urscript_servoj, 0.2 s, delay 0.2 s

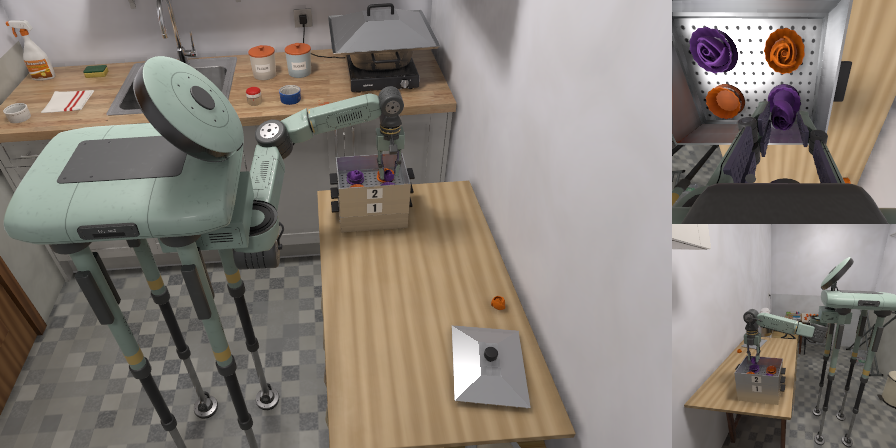R joints -89 106 79 85 74 102 91, 619 382 332, 0 0 -100, 100 1 0, 35. Torso joints 601. Base. Camera 428 -971 1311, 1 75 -66, 100 -5 -4
servoj([-1.5481, 1.8546, 1.3858, 1.4754, 1.2960, 1.7727, 1.5801])
rq_move(181)
set_torso([0.601])
set_base([0.000, 0.000, 0.0000])

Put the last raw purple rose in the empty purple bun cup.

servoj([-1.5523, 1.8436, 1.3939, 1.4917, 1.3053, 1.7594, 1.5721])
rq_move(186)
set_base([0.000, 0.000, 0.0001])
